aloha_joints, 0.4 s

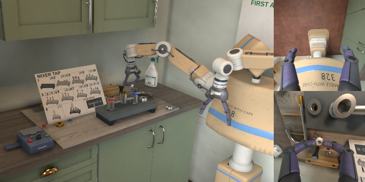R joints -23 127 -46 53 -54 61 66, 129 -778 165, -17 -7 -98, 98 -2 -17, 14, tips 0 -16 130, 0 15 130. L joints 155 -14 -112 84 -50 65 -69, 283 -31 274, 0 0 -100, 0 -100 0, 126, tips 0 75 146, 0 -74 147. Torso joints 518. Base. Camera 1417 675 864, -63 -69 -35, -75 66 6
[2.712, -0.251, -1.955, 1.458, -0.864, 1.142, -1.211, 1.00, 0.000, 0.075, 0.146, 0.000, -0.074, 0.147, -0.405, 2.216, -0.804, 0.920, -0.942, 1.070, 1.156, 0.11, 0.000, -0.016, 0.130, 0.000, 0.015, 0.130, 0.518, 0.000, 0.000, 0.000]

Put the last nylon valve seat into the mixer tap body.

[2.711, -0.255, -1.957, 1.453, -0.863, 1.144, -1.212, 1.00, 0.000, 0.075, 0.146, 0.000, -0.074, 0.147, 0.003, 2.296, -0.690, 1.285, -1.129, 0.867, 1.264, 0.00, 0.000, -0.013, 0.128, 0.000, 0.010, 0.128, 0.518, 0.000, 0.000, 0.000]
